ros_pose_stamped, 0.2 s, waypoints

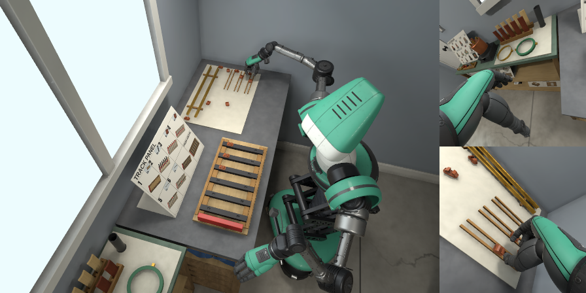R 273 -763 874, -3 -2 -100, 95 -30 -3, 15, tips 15 26 124, 15 69 125, 6 43 74, -10 40 66, -22 39 60. L 515 386 1026, 1 -1 -100, -99 -17 -1, 96, tips 15 12 123, 21 -106 124, 4 -106 125, -13 -107 122, -28 -104 102. Base. Camera 662 646 2046, -8 -60 -80, -99 14 0
right_pose: {position: {x: 0.2727, y: -0.7629, z: 0.8739}, orientation: {x: -0.805, y: -0.593, z: 0.018, w: 0.003}}
right_gripper: {position: 0.0151}
right_thumb: {thumb_x: 0.0153, thumb_y: 0.0258, thumb_z: 0.1239}
right_index: {index_x: 0.0151, index_y: 0.0687, index_z: 0.1254}
right_middle: {middle_x: 0.0065, middle_y: 0.0432, middle_z: 0.0736}
right_ring: {ring_x: -0.0096, ring_y: 0.0403, ring_z: 0.0659}
right_little: {little_x: -0.0216, little_y: 0.0388, little_z: 0.0596}
left_pose: {position: {x: 0.5149, y: 0.3860, z: 1.0264}, orientation: {x: -0.765, y: 0.644, z: -0.006, w: 0.001}}
left_gripper: {position: 0.0960}
left_thumb: {thumb_x: 0.0151, thumb_y: 0.0120, thumb_z: 0.1231}
left_index: {index_x: 0.0211, index_y: -0.1057, index_z: 0.1242}
left_middle: {middle_x: 0.0040, middle_y: -0.1062, middle_z: 0.1253}
left_ring: {ring_x: -0.0125, ring_y: -0.1069, ring_z: 0.1215}
left_little: {little_x: -0.0281, little_y: -0.1044, little_z: 0.1022}
base: {forward: 0.0000, left: 0.0000, turn_left: 0.000}

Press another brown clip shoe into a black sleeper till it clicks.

right_pose: {position: {x: 0.2731, y: -0.7630, z: 0.8566}, orientation: {x: -0.805, y: -0.593, z: 0.015, w: -0.002}}
right_gripper: {position: 0.0150}
right_thumb: {thumb_x: 0.0154, thumb_y: 0.0253, thumb_z: 0.1239}
right_index: {index_x: 0.0150, index_y: 0.0683, index_z: 0.1254}
right_middle: {middle_x: 0.0063, middle_y: 0.0434, middle_z: 0.0737}
right_ring: {ring_x: -0.0097, ring_y: 0.0408, ring_z: 0.0654}
right_little: {little_x: -0.0213, little_y: 0.0389, little_z: 0.0592}
left_pose: {position: {x: 0.5149, y: 0.3860, z: 1.0262}, orientation: {x: -0.765, y: 0.644, z: -0.006, w: 0.001}}
